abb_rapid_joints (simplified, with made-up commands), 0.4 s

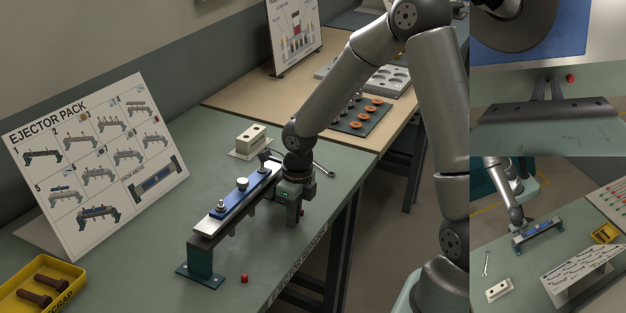R joints 37 29 21 124 -21 30 1, 429 -134 13, 0 0 -100, -1 -100 0, 12. Torso joints 517. Camera 11 841 795, 44 -74 -50, -86 -52 1
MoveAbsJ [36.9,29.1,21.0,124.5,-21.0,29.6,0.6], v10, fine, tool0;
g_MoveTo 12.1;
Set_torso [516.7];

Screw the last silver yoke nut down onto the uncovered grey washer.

MoveAbsJ [37.5,28.2,21.6,124.4,-20.4,30.6,-0.2], v10, fine, tool0;
g_MoveTo 0.0;
